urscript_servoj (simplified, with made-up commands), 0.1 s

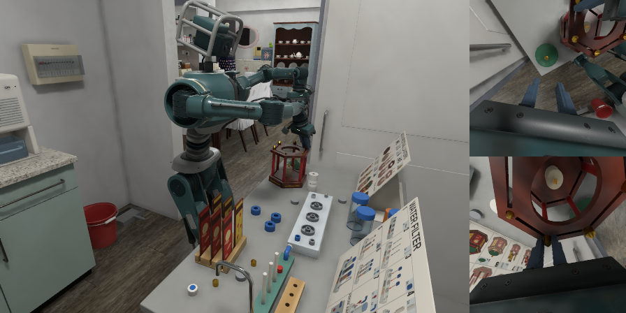R joints 89 -5 -97 80 77 -63 34, 446 185 1004, 23 34 -91, -83 56 0, 16. L joints 130 76 -119 120 -77 95 -8, 361 341 1111, 0 0 -100, -76 -65 0, 33. Torso joints 464. Base. Camera 591 -1092 1436, -35 86 -37, 93 38 1
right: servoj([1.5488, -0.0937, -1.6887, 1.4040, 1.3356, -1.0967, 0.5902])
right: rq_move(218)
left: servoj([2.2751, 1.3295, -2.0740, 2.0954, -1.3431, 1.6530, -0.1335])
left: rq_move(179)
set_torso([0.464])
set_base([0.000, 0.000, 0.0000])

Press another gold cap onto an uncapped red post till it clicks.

right: servoj([1.5513, -0.0945, -1.6877, 1.4052, 1.3355, -1.0996, 0.5918])
right: rq_move(255)
